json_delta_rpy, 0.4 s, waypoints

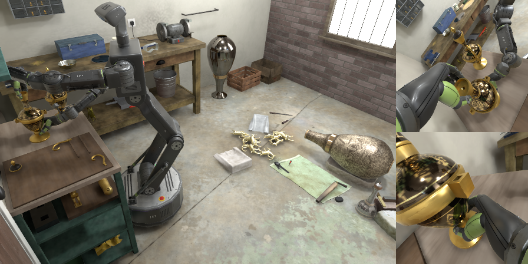R 600 14 840, 65 61 -46, 68 -73 0, 34, tips 16 20 124, 25 68 125, 8 68 124, -10 43 56, -22 42 51. L 597 18 1095, 0 0 -100, 13 99 0, 46, tips 17 -17 124, 20 -77 125, 4 -78 125, -13 -69 122, -28 -84 110. Base. Camera -19 1547 1785, -19 -79 -58, -97 24 0

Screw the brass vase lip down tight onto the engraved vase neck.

{"right": {"position": {"x": -0.7, "y": -0.5, "z": -5.4}, "rotation": {"roll": -0.3, "pitch": 0.5, "yaw": 0.0}, "grip": 0.20, "thumb": {"thumb_x": 2.8, "thumb_y": 43.0, "thumb_z": -17.9}, "index": {"index_x": -4.6, "index_y": -23.0, "index_z": -8.8}, "middle": {"middle_x": -2.1, "middle_y": -20.7, "middle_z": -9.8}, "ring": {"ring_x": -0.1, "ring_y": 0.3, "ring_z": -0.2}, "little": {"little_x": 0.4, "little_y": 0.0, "little_z": 0.0}}, "left": {"position": {"x": 0.8, "y": 0.1, "z": 0.9}, "rotation": {"roll": 0.1, "pitch": 0.0, "yaw": 1.1}, "grip": 0.47, "thumb": {"thumb_x": -0.2, "thumb_y": 1.8, "thumb_z": 0.0}, "index": {"index_x": 0.2, "index_y": -1.9, "index_z": 0.1}, "middle": {"middle_x": 0.1, "middle_y": -2.1, "middle_z": 0.0}, "ring": {"ring_x": -0.1, "ring_y": -1.4, "ring_z": -0.3}, "little": {"little_x": 0.0, "little_y": -1.6, "little_z": 0.0}}, "base": {"forward": 0.0, "left": -0.2, "turn_left": 0.0}}
